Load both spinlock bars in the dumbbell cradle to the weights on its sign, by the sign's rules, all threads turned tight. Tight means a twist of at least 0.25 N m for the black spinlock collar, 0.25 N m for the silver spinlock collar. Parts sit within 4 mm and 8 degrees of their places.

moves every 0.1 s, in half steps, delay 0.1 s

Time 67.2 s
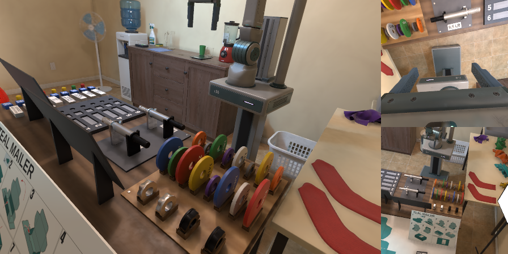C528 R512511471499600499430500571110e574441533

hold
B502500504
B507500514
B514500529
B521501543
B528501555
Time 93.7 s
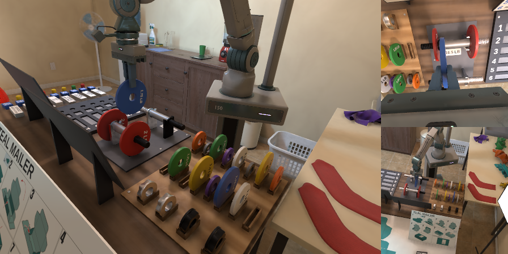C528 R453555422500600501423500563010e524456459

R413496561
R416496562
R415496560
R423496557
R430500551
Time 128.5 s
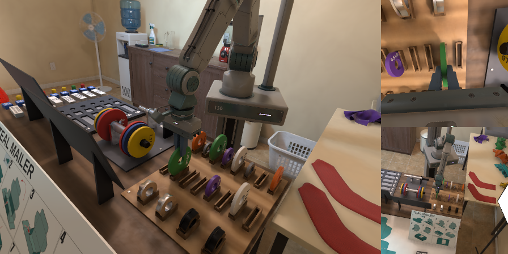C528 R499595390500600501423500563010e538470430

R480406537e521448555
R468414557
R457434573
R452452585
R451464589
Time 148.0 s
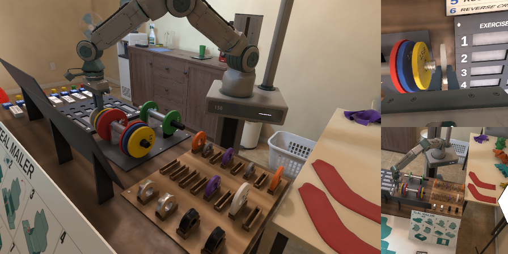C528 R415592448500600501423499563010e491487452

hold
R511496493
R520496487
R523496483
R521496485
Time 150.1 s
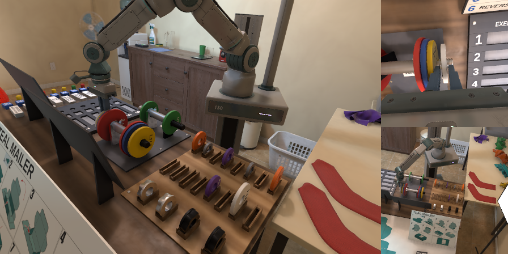C528 R423592442500600501422499563016e496483448

R512446491500500500508
R532442476
R556452456
R574466446
R580484439
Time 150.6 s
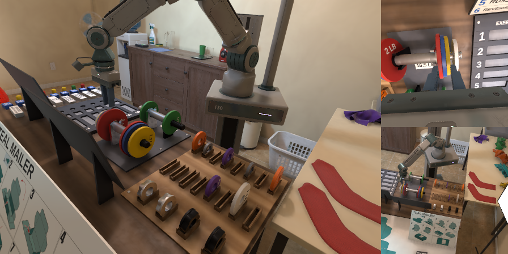C528 R432579436499600501423499563024e504475448

R582494436e560474474
R584500436e557480473
R584504436e556482477
R584506438e553484480
R584506438e551488480
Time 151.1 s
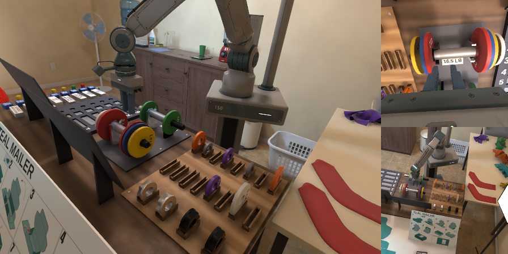C528 R455578419499600501423499563024e521467442

R584506436e551490480
R584506436e549494481
R584506436e549496481
R584506436e549498481
R584506436
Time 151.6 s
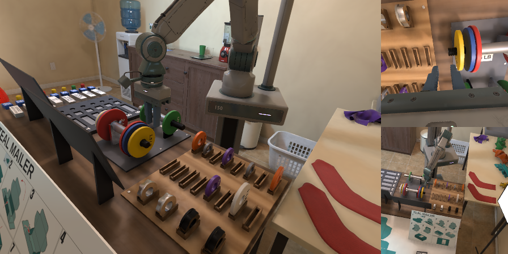C528 R478580402500600500423499563024e535465437

R584508438
R584508438
R584506436
R584506436
R584508436
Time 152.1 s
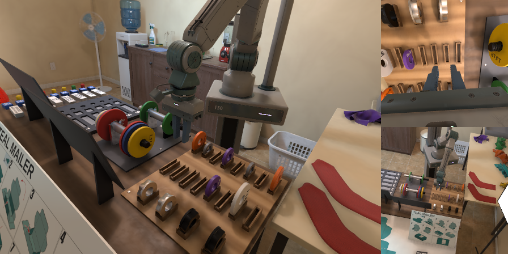C528 R501582385500600500423500563024e548465432

R584508436
R582508436
R582508436500500500500e550522474
R584512438e551526472
R582518438
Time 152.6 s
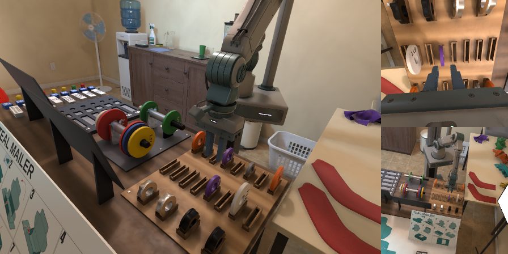C528 R525584367500600500423500563024e561470426

R578524439
R563530451
R540536470
R518530488
R505514497
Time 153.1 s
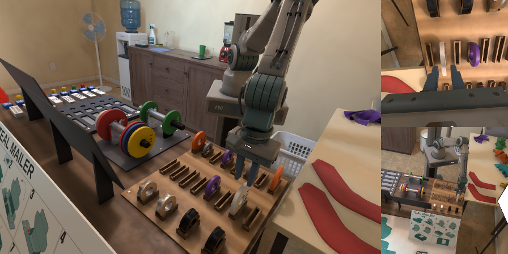C528 R541592355500600500423500563024e570479419

hold
hold
hold
R498516500
R498530498
R500530498
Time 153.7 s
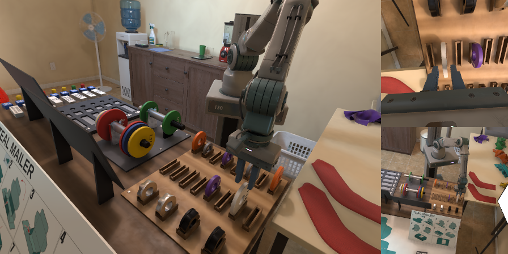C528 R542594355500600500423500563024e570480418

R500520500
hold
R498502500
R500500500500500500476
hold
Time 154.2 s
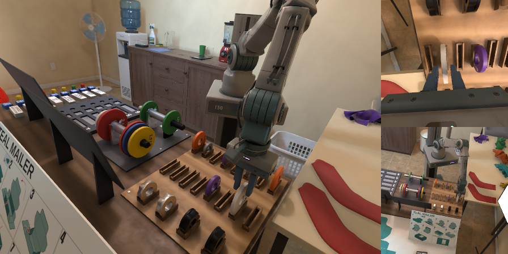C528 R541599355500600500423500563024e569483416

R500500500
hold
R500496500
R500476500
R497448503
R484424512
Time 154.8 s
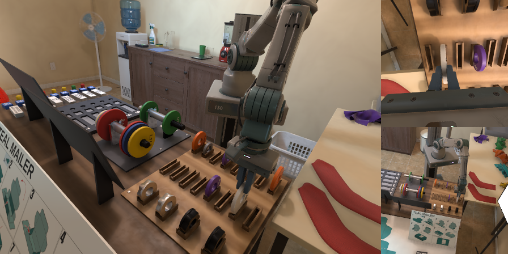C528 R541596355500600500423500563010e570482416

R470414523
R449426536
R431446547e475464532
R420468555
R418482556
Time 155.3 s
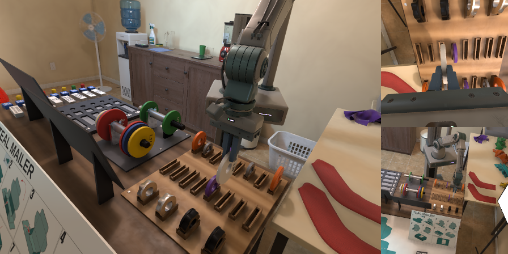C528 R529578364500600500422500563010e566470426

R417492558
R417496558
R417500558
R417502558
R417506558
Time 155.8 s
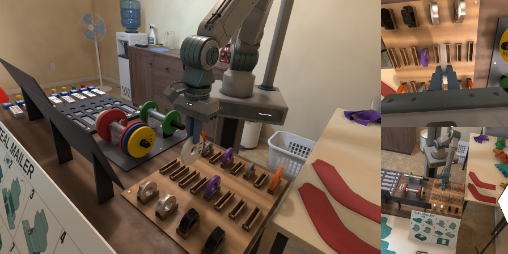C528 R505577379500600500423500563010e554466431

R417508558
R417512558
R418518556
R428530551
R438540543e451524491
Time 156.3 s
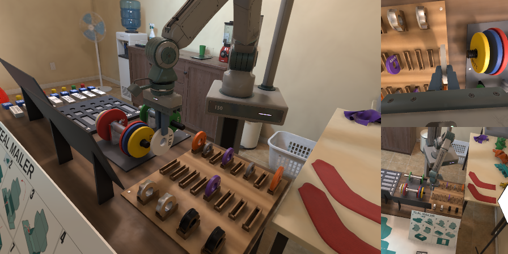C528 R485581393500600500422500563010e540466433

R461544527e464528486
R482542512e476524485
R497524505e488514491
R500506502e496504499
Re500502500
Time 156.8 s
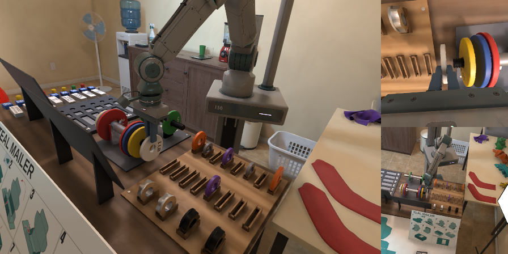C528 R475592399500600501423499563010e531472430

hold
R498496500
R491496506
R483496514
R479496517
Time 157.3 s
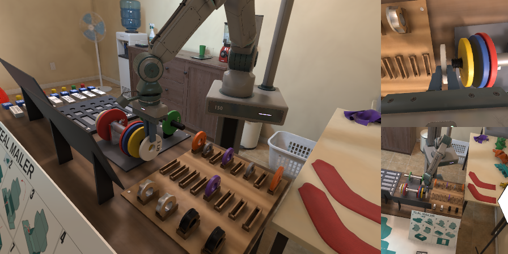C528 R474592400500600501422499563010e530472430

R480498519
R482498519
R481496517
R485496514
R488498511
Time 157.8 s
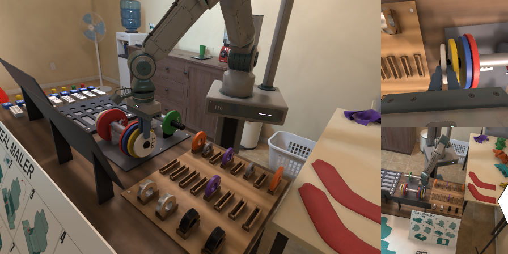C528 R469592405500600501423499563010e527473432

R493498506
R497498503
hold
hold
R500500500500500498510
R500500500500500498506
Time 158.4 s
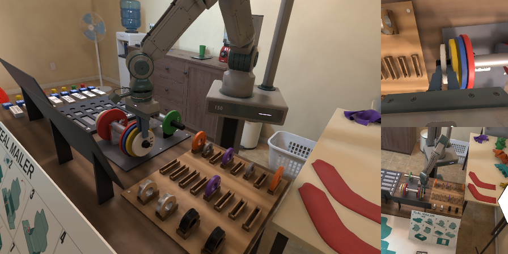C528 R467592406500600501422499563010e525473433

hold
hold
R502488500
R502464500
R513454505500500500508
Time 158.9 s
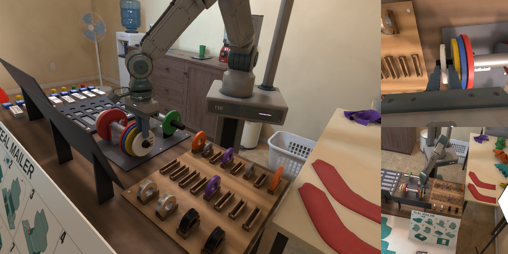C528 R467591406500600501423500563016e525472433

R534458515
R559472525
R580488535
R593502540
R598510541500500500500
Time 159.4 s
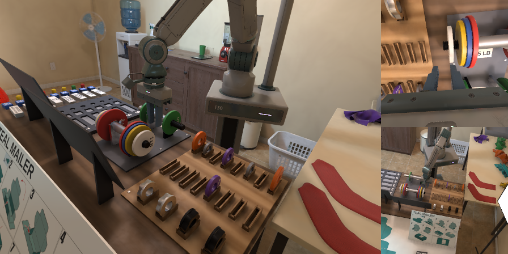C528 R479582411500600500423500563024e535462440

R598514541e547470526
R595518540
R593526538
R589534537
R571538531
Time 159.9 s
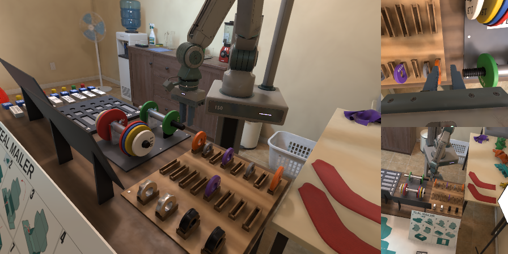C528 R505587423500600500422500563024e546454448

R545542518
R521534510
R507516503
hold
hold
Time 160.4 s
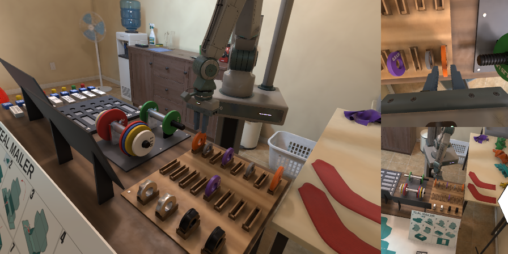C528 R516595428500600500423500563024e545456446

hold
hold
R498516500
R498530500
R498528500
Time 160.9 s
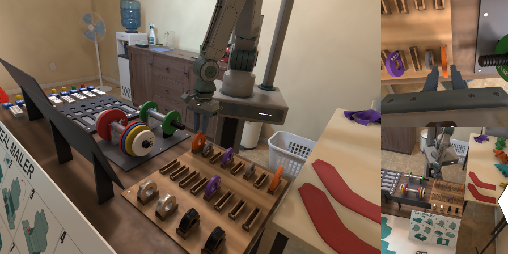C528 R516598428500600500423500563024e544456445

R500518500
R502510500
R500504500
hold
R500498500500500500476
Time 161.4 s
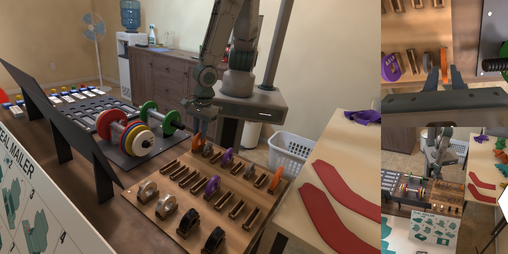C528 R516601428500600501422500563024e540459442

hold
hold
hold
R500496500
R500474500
R498444502
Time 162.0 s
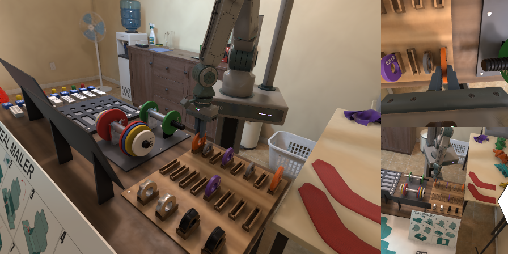C528 R516601428500600501423500563010e540459442

R494418508
R487402513
R470402523
R457410535
R441428548
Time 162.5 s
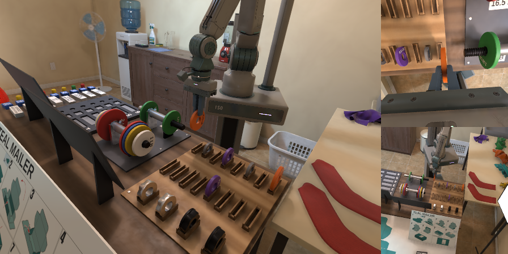C528 R511578431500600500422500563010e552448460

R431444557
R424460561
R420476563
R419488566
R417494566
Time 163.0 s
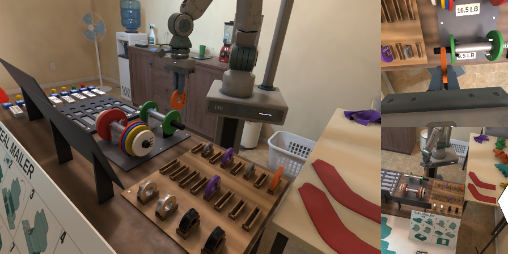C528 R492566447501600500422500563010e548444472

R417496566e459514474
R419498566
R418498564
R417498566
R417496566498500502500
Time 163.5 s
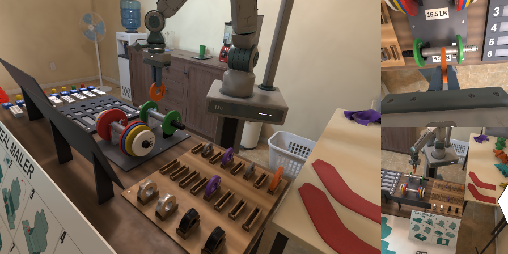C528 R469566465501600501422500563010e536448467

R421498565
R427500560
R437510549
R451538538
R465568528
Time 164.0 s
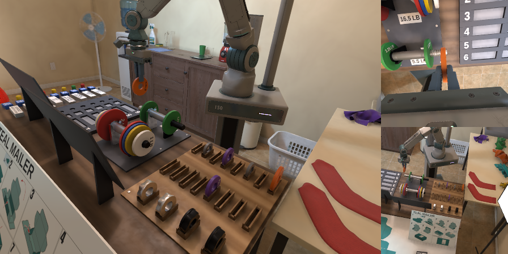C528 R449568480500600500422500563010e519455466

R477588517
R488594509e440550487
R497580503
R502558500
R502528500
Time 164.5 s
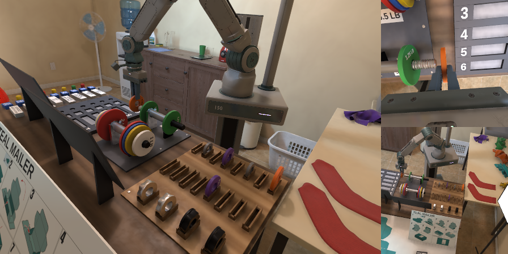C528 R444590484500600500423500563010e503467463

R502508500
hold
hold
R511498493
R519500485
R522500481
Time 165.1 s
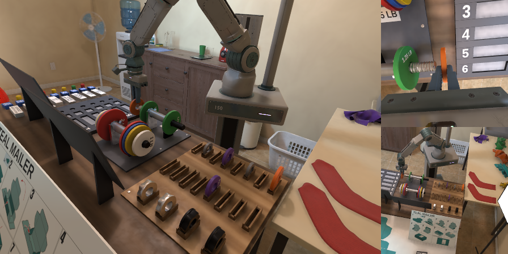C528 R445593483500600501423500563010e501469463

R522498481
R523496483
R528500477
R528500477
R528500477
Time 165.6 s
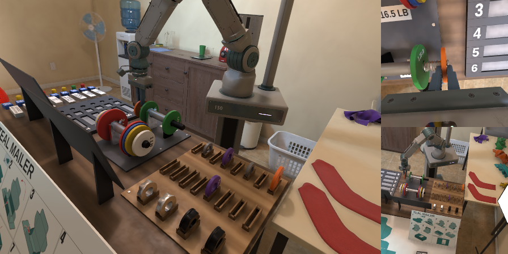C528 R451593478500600501423499563010e505466461

R522500481
R515500486
hold
hold
hold
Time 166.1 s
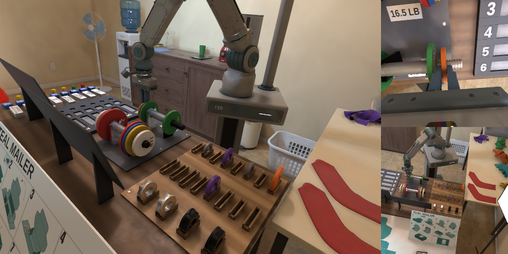C528 R456593474500600501422499563010e508465460

R500500500500500500510
R500500500500500500506
hold
hold
R500488502
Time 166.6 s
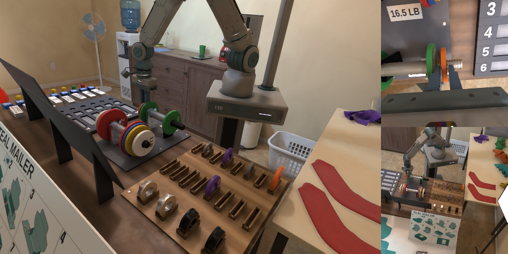C528 R456593474500600501422499563016e508465460

R500466502
R514454489500500500508
R535456472
R559466452
R581472432e573468485
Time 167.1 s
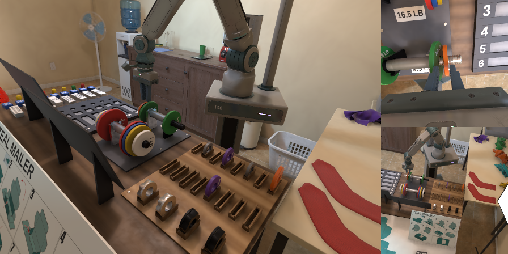C528 R458586472499600501423499564024e515460460

R584486429e570474484
R583496432e565480487
R583498432
R585500431
R585502431
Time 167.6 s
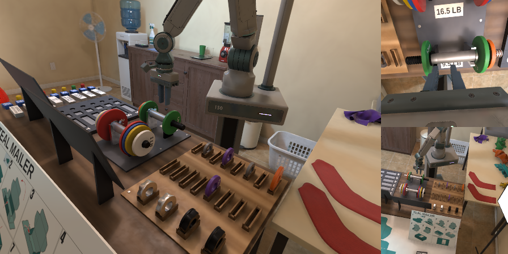C528 R481581454499600500423499563024e535452457

R585502431
R584502429
R584502429
R583502432502500498500
R583502432
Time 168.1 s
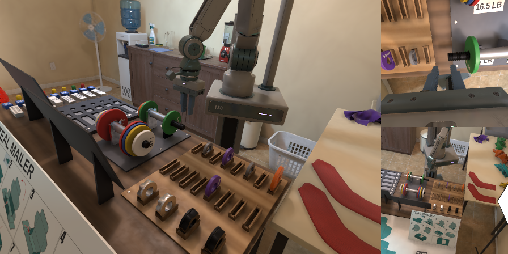C528 R505582435499600500423499563024e550450455

R585502431e554504484
R585502431
R584502429
R582502430
R585502431500500500500
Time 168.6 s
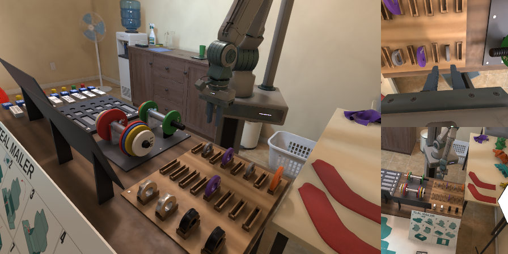C528 R528583416500600501423500563024e564451451

R585502431
R585502431
R585504431e555522479
R585506431e556528475
R583510432
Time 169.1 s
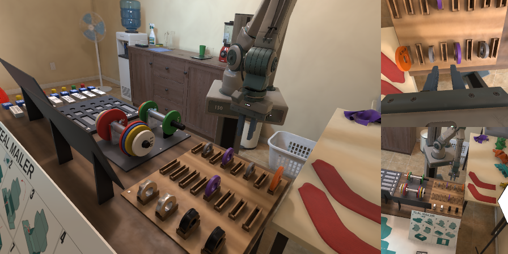C528 R552584398500600501423500563024e578456446

R581520432
R576532436
R562542449
R536548471
R514538489
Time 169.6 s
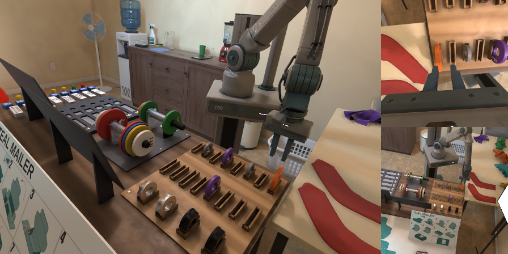C528 R573591381500600501423500563024e591467437

hold
R500502500
hold
hold
R498516498
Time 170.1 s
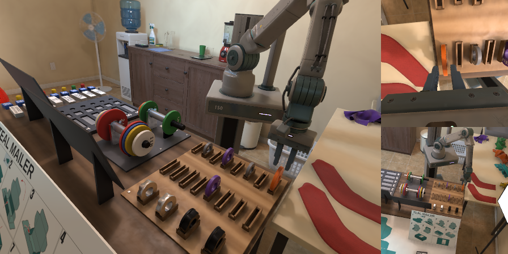C528 R575595379500600500423500563024e592470434

R498530498
R500530498
R500518500
R500508502
R500502500
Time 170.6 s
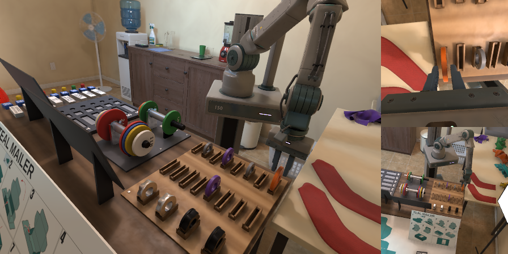C528 R575601379500600500423500563024e592473430

hold
R500500500500500500476
hold
hold
hold
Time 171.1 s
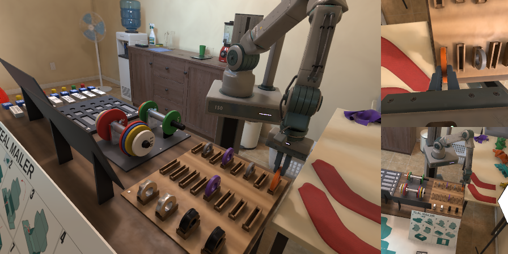C528 R575601379500600500423500563010e592473430

R500494500
R498470500
R495442503
R478426519e494456546
R457422536
R436436552
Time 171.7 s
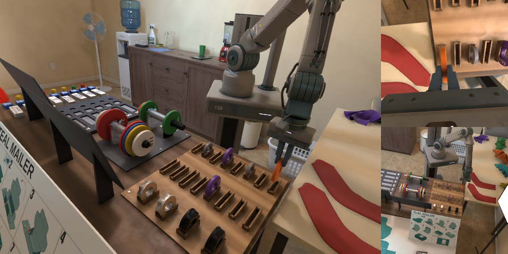C528 R573591381500600500423500563010e591467437

R420454561
R415472567
R415482569
R414488571
R412490571
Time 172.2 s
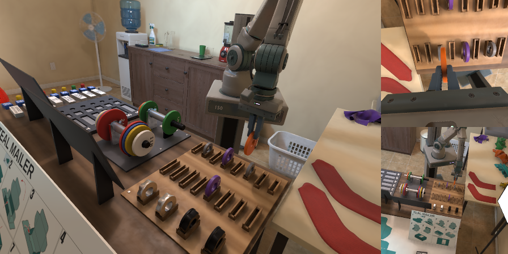C528 R552580397500600500423500563010e578455448

R414492571
R413492569
R413494569
R414498571
R414506571e458498504
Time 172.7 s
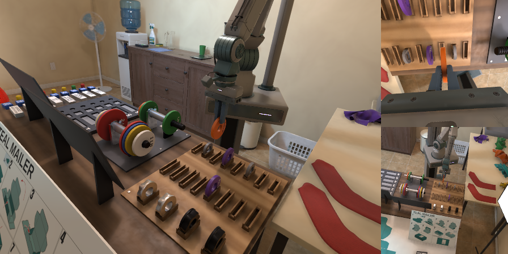C528 R528578416500600500422500563010e564450455

R415514567e453506492
R424532561500500500500e443514476
R434548552e435524466
R458556532
R483552514
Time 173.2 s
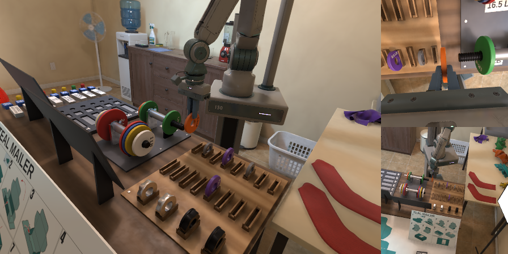C528 R506585433500600500423500563010e549452451

R497532505
R500508502498500500500
hold
hold
R493498506
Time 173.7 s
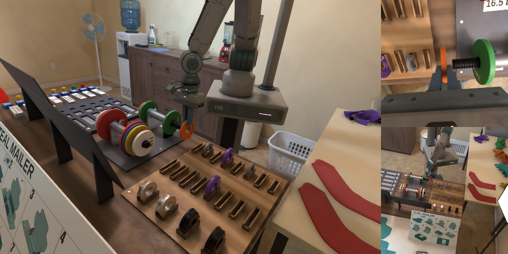C528 R504593435500600500423500563010e542456447

R485498514
R479498517
R479498517
R480498519
R478498521
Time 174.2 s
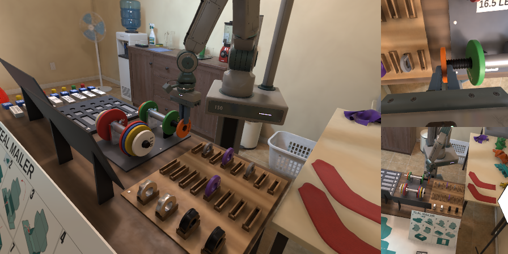C528 R500593438500600500423500563010e539456448

R474498522
R472498521
R477498517
R485498514
hold
